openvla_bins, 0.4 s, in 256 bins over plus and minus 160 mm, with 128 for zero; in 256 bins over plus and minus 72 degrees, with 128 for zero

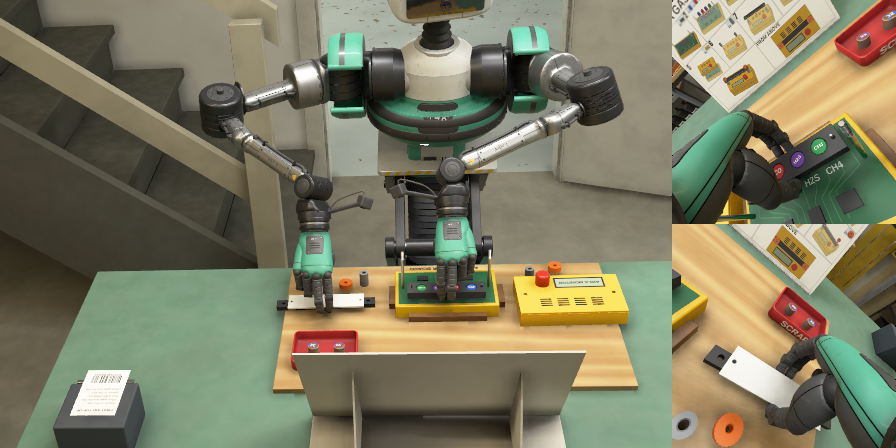R -20 149 1893, 7 85 52, -5 52 -85, 40, tips 15 19 124, 23 74 125, 6 74 126, -10 40 66, -21 39 60. L 213 122 1846, 7 85 51, 5 -52 85, 33, tips 15 -20 125, 24 -69 125, 7 -69 125, -10 -43 56, -22 -42 51. Base. Camera 1151, -6 -85 -53

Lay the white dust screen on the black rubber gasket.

128 128 128 128 128 128 61 129 137 126 128 125 127 128 125 127 128 128 126 128 129 126 129 110 117 128 128 128 128 128 133 128 128 121 128 128 120 128 128 129 133 128 129 131 128 128 128
